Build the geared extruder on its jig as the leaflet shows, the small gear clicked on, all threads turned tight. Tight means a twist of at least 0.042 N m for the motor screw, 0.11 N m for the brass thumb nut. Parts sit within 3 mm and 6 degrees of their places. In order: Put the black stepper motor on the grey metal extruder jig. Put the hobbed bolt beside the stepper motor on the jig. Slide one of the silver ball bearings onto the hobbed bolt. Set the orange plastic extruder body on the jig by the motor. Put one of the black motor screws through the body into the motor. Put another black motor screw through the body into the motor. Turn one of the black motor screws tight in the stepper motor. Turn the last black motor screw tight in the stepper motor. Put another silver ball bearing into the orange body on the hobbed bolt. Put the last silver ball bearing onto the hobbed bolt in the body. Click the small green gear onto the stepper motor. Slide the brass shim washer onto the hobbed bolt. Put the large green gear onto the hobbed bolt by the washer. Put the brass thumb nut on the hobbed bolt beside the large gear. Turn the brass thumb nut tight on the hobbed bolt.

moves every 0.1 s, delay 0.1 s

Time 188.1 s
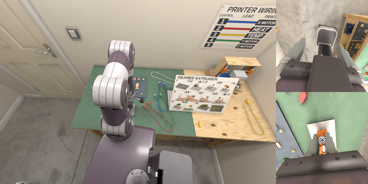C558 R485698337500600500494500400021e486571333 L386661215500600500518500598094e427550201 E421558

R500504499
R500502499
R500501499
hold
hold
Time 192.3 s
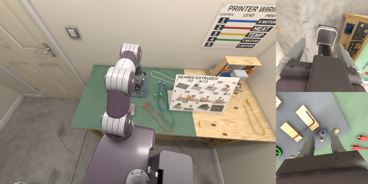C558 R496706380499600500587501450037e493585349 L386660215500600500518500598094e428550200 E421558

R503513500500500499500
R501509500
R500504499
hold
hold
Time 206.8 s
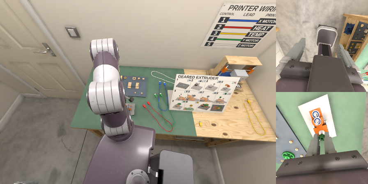C558 R469691338499600499481499402018e472564327 L386659215500600500518500598094e429549200 E421558

hold
R500504500
R500509500
R500508499
R500506499
R500505500
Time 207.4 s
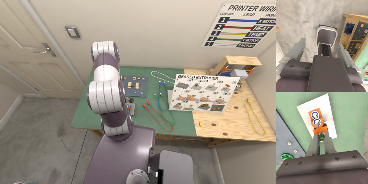C558 R469694338499600499481499402018e472568328 L386659215500600500518500598094e429549200 E421558

R500505499
R500507499
R500508500
R500508500
hold
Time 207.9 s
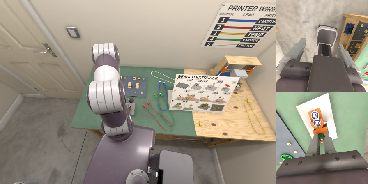C558 R469695339499600500481500402018e472569329 L386659215500600500518500598094e429550201 E421558

hold
R500504500
R500501499
R500499499
R500498500
R500497500
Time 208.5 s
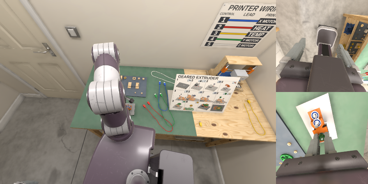C558 R469695338499600499481499402018e472568328 L386659215500600500518500598094e429549200 E421558

R500496499
R500496499
hold
hold
R500500499
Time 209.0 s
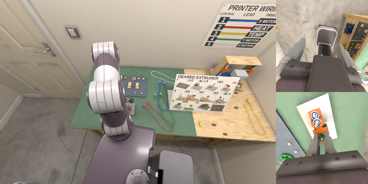C558 R469694338499600499481499402018e472568328 L386659215500600500518500598094e429549200 E421558

R500501499
R500501499
hold
hold
hold
R500500500500500500528
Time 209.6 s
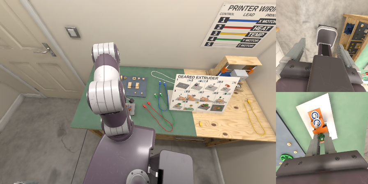C558 R469695338499600499481499402018e472568328 L386659215500600500518500598094e429550200 E421558

hold
hold
hold
hold
hold
R500491499
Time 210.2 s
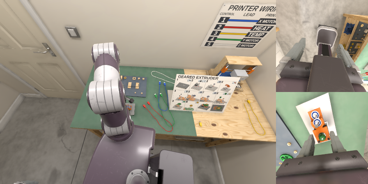C558 R469695338499600499481499402046e472568328 L386659215500600500518500598094e429549200 E421558

R500481500
R498475505
R495472513
R490477530
R484486546
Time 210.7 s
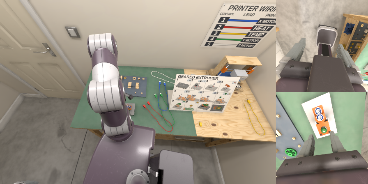C558 R467684343499600500481499402046e471558329 L386659215500600500518500598094e429550200 E421558

R481494553
R480500555
R480504556501499500500
R480507556
R481510556501499500500
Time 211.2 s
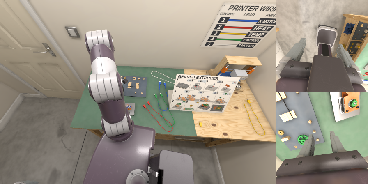C558 R455683373499600499482498402046e465567340 L386659215500600500518500598094e429549200 E421558

R482511556
R482514554502499500500
R483517553
R485519546
R488521537
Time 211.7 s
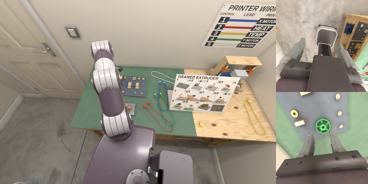C558 R444691403500600498483498401046e460590354 L386659214500600500518500598094e429549200 E421558

R492522526
R495522516
R498517508
R500511503
R501505500
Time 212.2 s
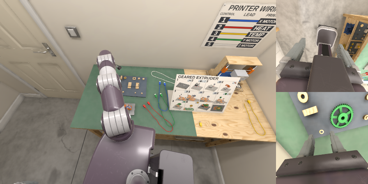C558 R440702413500600499483499401046e459608357 L386659214500600500518500598094e429549199 E421558

hold
hold
hold
hold
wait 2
R501498498
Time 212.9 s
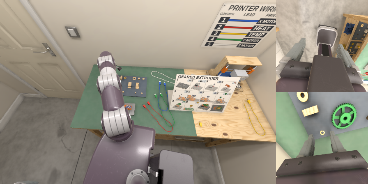C558 R440704413499600500483500401046e459608357 L386659214501600500518500598094e429549200 E421558

hold
hold
hold
R501504499500500499481
R501509498
R501511498
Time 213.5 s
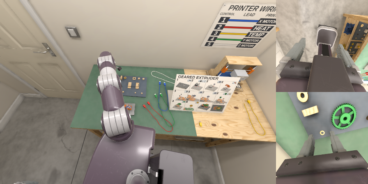C558 R440705413500600500483500401031e458610358 L386659214500600500518500598094e429549200 E421558

R501511498
R502508498
R501504500
hold
hold
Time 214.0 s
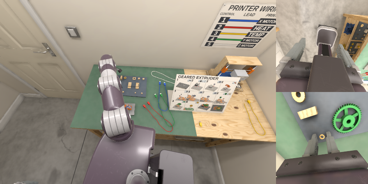C558 R440710413500600499483500401027e458614357 L386659214500600500518500598094e429549200 E421558

hold
R501499498501500500497
hold
R501499499500500500497
hold
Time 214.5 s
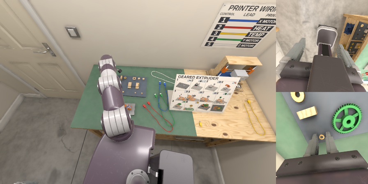C558 R441710413500600500483500401021e458614358 L386659214501600500518500598094e429550200 E421558

R501499499500500500497
hold
R501499499500500500497
hold
R501499499500500500497
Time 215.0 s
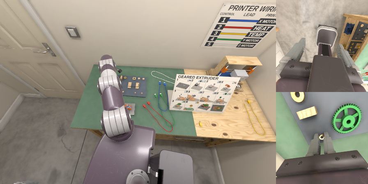C558 R441710413500600500483500401015e458614358 L386659214501600500518500598094e429549200 E421558

hold
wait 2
R501491499
R501481498
R505471490
R510464480
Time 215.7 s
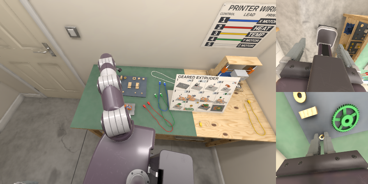C559 R441705412500600500483500401015e459605357 L386659214501600500518500598094e429549199 E421558

R517463467500499500500
R523467455
R525471449499499500500
R525474447499498500500
R525477446498497500500
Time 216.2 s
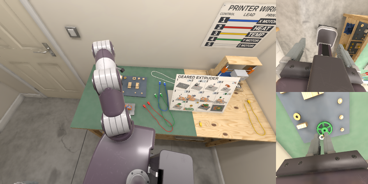C558 R452687392500600502485502401015e465573346 L386659214501600500518500598094e429550200 E421558

R525479445498497499500
R525480445498496499500
R525483444498496500500e514469473 Le500501500
R525488443498497500500e514474475 Le501501500
R524493444499497499500
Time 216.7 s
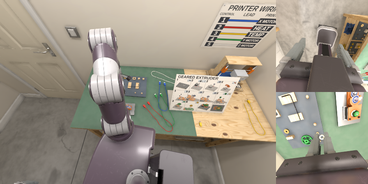C558 R466677363500600501491501400015e473556330 L386660215501600500518500598094e429550200 E421558

R522501448499497499500
R518508455
R514513466499499500500
R510515476499499500500
R506513486
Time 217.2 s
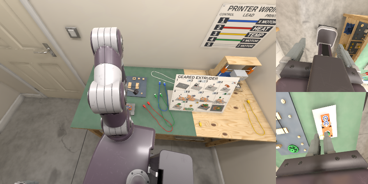C558 R477681340500600501495501400015e478555326 L386660215501600500518500598094e429550200 E421558

R503509493
R501504497
hold
hold
hold
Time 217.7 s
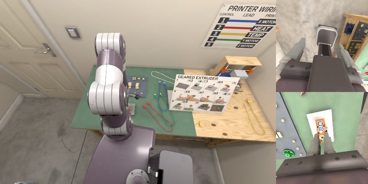C558 R478685337501600500495500400015e479558325 L386660215500600500518500598094e429550200 E421558

hold
hold
R500499500
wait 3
R503506500
R506512500
